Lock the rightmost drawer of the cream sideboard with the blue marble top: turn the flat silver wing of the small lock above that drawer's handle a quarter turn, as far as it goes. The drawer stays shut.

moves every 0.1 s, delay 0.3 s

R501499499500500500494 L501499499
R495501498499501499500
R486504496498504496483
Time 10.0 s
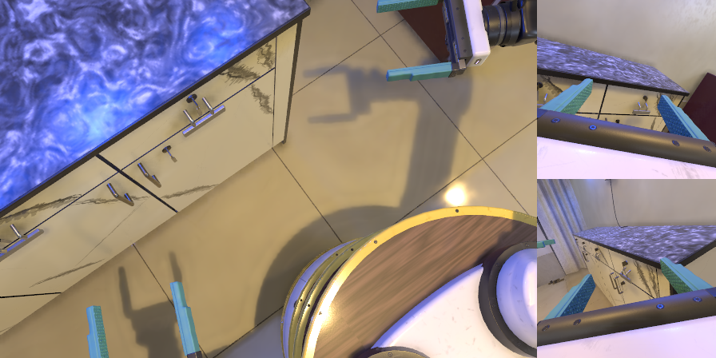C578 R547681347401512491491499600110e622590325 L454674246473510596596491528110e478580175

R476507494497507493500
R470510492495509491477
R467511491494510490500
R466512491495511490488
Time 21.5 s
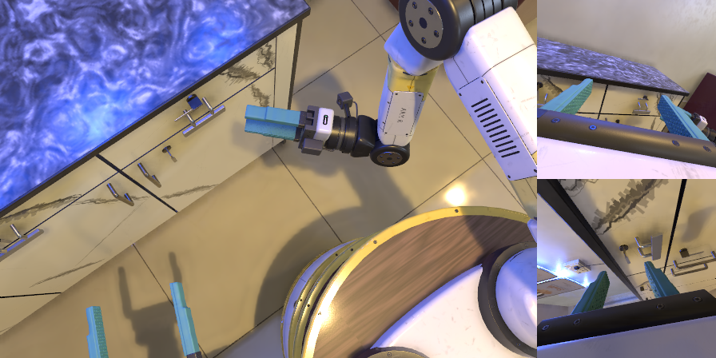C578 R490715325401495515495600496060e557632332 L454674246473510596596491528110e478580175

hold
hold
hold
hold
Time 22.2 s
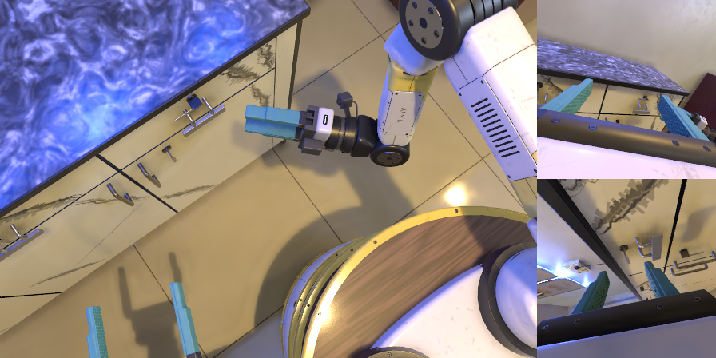C578 R490715325401495515495600496060e557632332 L454674246473510596596491528110e478580175

done
